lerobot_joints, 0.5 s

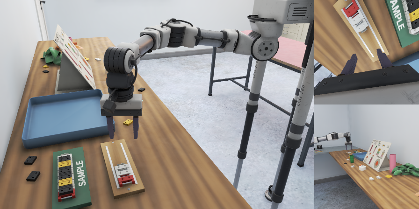R joints 11 99 -95 71 -80 88 -19, 814 254 85, 0 0 -100, 98 -21 0, 59. Torso joints 580. Base. Camera 856 903 501, -19 -87 -44, -98 21 0
{"j1.pos": 11.3, "j2.pos": 98.7, "j3.pos": -94.7, "j4.pos": 70.5, "j5.pos": -80.4, "j6.pos": 88.4, "j7.pos": -19.3, "grip.pos": 54, "t1.pos": 579.8, "forward.pos": 0.0, "left.pos": 0.0, "turn_left.pos": 0.0}

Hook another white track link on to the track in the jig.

{"j1.pos": 32.6, "j2.pos": 101.6, "j3.pos": -94.1, "j4.pos": 90.3, "j5.pos": -78.4, "j6.pos": 85.9, "j7.pos": 8.6, "grip.pos": 54, "t1.pos": 579.8, "forward.pos": 0.0, "left.pos": 0.0, "turn_left.pos": 0.0}
